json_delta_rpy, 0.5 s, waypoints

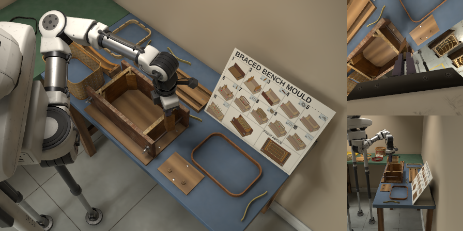R 561 159 265, 2 0 -100, 28 -96 0, 8. Base. Camera 532 -505 1264, 4 54 -84, 100 -8 -1

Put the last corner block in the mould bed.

{"arm": {"position": {"x": -88.5, "y": 37.3, "z": -5.3}, "rotation": {"roll": -0.2, "pitch": 0.6, "yaw": 25.3}, "grip": 0.00}, "base": {"forward": 0.1, "left": 0.1, "turn_left": 0.0}}
